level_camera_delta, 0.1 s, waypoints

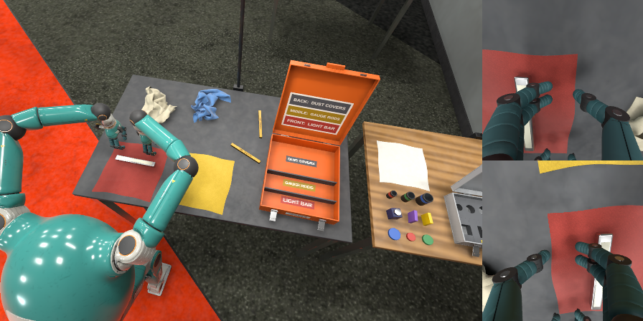R -379 1075 622, 0 100 0, -18 0 -98, 38, tips 0 -28 145, 12 27 146, -12 27 147. L -539 1076 650, 0 100 0, 17 0 98, 31, tips 0 25 145, 12 -23 146, -12 -23 146. Base. Camera 1124, 4 89 46, 100 -5 0

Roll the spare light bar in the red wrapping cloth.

R500510498499499500497t500503499i500497500m500497499 L500510499500500500501t500500500i500500500m500500500 B500500500
